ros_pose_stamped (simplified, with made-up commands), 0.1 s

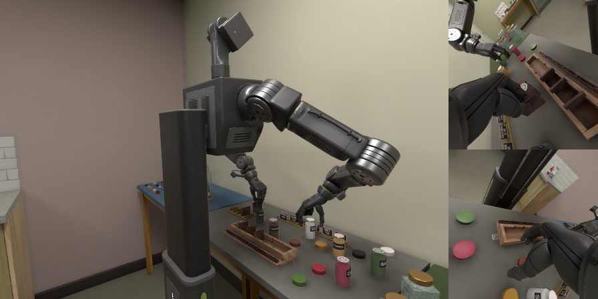R 326 -169 952, 0 0 -100, -68 73 0, 58, tips 13 4 105, 20 74 106, 5 75 105, -8 34 56, -18 33 50. L 309 114 963, 5 2 -100, 1 100 2, 0, tips 13 -34 104, 18 -46 105, 6 -46 105, -8 -33 51, -15 -28 52. Base. Camera -426 -726 1341, 55 83 -11, 83 -56 -3
right_pose: {position: {x: 0.3257, y: -0.1689, z: 0.9516}, orientation: {x: -0.364, y: 0.931, z: 0.000, w: 0.001}}
right_gripper: {position: 0.0581}
right_thumb: {thumb_x: 0.0127, thumb_y: 0.0039, thumb_z: 0.1048}
right_index: {index_x: 0.0198, index_y: 0.0744, index_z: 0.1056}
right_middle: {middle_x: 0.0052, middle_y: 0.0748, middle_z: 0.1054}
right_ring: {ring_x: -0.0083, ring_y: 0.0336, ring_z: 0.0557}
right_little: {little_x: -0.0178, little_y: 0.0328, little_z: 0.0503}
left_pose: {position: {x: 0.3086, y: 0.1138, z: 0.9634}, orientation: {x: 0.006, y: 1.000, z: 0.010, w: 0.025}}
left_gripper: {position: 0.0000}
left_thumb: {thumb_x: 0.0128, thumb_y: -0.0338, thumb_z: 0.1039}
left_index: {index_x: 0.0183, index_y: -0.0462, index_z: 0.1049}
left_middle: {middle_x: 0.0060, middle_y: -0.0462, middle_z: 0.1047}
left_ring: {ring_x: -0.0080, ring_y: -0.0333, ring_z: 0.0511}
left_little: {little_x: -0.0153, little_y: -0.0283, little_z: 0.0521}
base: {forward: 0.0000, left: 0.0000, turn_left: 0.000}

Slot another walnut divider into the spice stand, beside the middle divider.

right_pose: {position: {x: 0.3254, y: -0.1690, z: 0.9516}, orientation: {x: -0.364, y: 0.931, z: 0.000, w: 0.002}}
right_thumb: {thumb_x: 0.0128, thumb_y: 0.0041, thumb_z: 0.1047}
right_index: {index_x: 0.0197, index_y: 0.0742, index_z: 0.1055}
right_middle: {middle_x: 0.0052, middle_y: 0.0750, middle_z: 0.1055}
right_ring: {ring_x: -0.0083, ring_y: 0.0337, ring_z: 0.0560}
right_little: {little_x: -0.0172, little_y: 0.0328, little_z: 0.0504}
left_pose: {position: {x: 0.2724, y: 0.0428, z: 0.9580}, orientation: {x: 0.001, y: 0.999, z: -0.012, w: 0.041}}
left_thumb: {thumb_x: 0.0175, thumb_y: -0.0665, thumb_z: 0.0843}
left_index: {index_x: 0.0159, index_y: -0.0288, index_z: 0.0958}
left_middle: {middle_x: 0.0037, middle_y: -0.0305, middle_z: 0.0957}
left_ring: {ring_x: -0.0084, ring_y: -0.0335, ring_z: 0.0514}
left_little: {little_x: -0.0141, little_y: -0.0284, little_z: 0.0523}
base: {forward: 0.0000, left: 0.0001, turn_left: 0.000}
